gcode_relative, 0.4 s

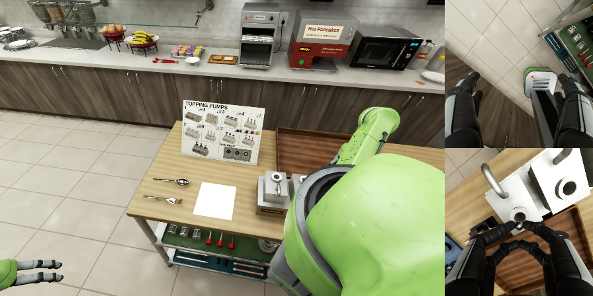R 212 -679 207, 0 0 -100, 96 28 0, 10, tips 19 -12 146, 18 14 146, -18 6 143, -18 -6 143. L 469 317 189, 0 0 -100, 0 -100 0, 126, tips 18 74 147, 18 -74 147, -18 -74 147, -18 74 147. Base. Head -35 45. Camera 99 -48 803, 58 -41 -71, -57 -82 0

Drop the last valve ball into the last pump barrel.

T1 G91 G1 X1.2 Y2.1 Z-11.4 A0.0 B0.0 C0.0 S0.0
T2 G91 G1 X-0.1 Y-0.4 Z0.2
